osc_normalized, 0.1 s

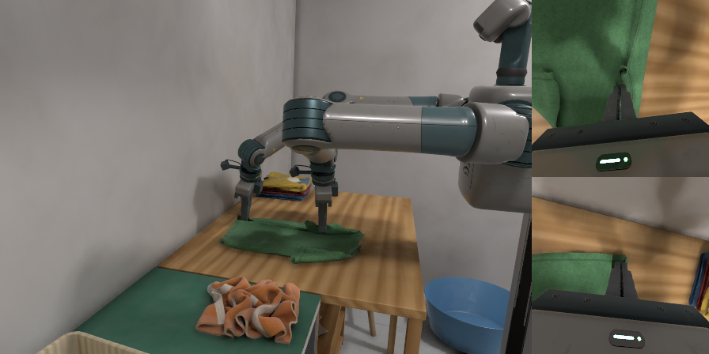R 784 -83 785, 20 -31 -93, -3 -95 31, 2. L 508 -41 796, 0 -27 -96, 21 -94 26, 4. Base. Camera 333 1152 1254, 28 -93 -24, -96 -30 1

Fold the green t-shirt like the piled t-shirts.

[0.000, 0.000, 0.000, 0.000, 0.000, 0.000, 1.00, 0.001, 0.005, 0.002, -0.011, -0.004, 0.000, 0.90, 0.000, 0.000, 0.000]
